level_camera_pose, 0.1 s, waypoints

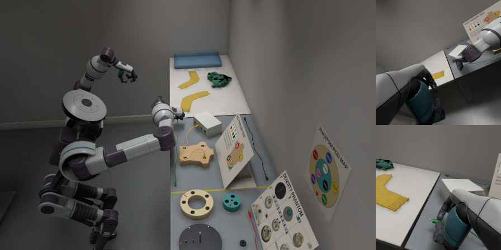R -123 1308 1884, 2 93 38, 100 -1 -2, 0, tips 24 43 133, 27 68 136, 9 55 83. L -471 1023 1967, 0 100 0, -97 0 -24, 9, tips 24 -37 133, 26 -79 135, 8 -54 93. Base. Camera 1357, -2 59 81, 100 3 0
R469827721502593538600499498000t500500500i500500500m500500500 L382756742500600500403500476009t500500500i500500500m500500500 B500500500

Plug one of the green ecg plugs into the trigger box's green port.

R470822719503593538600500492000t501507497i501494497m500499499
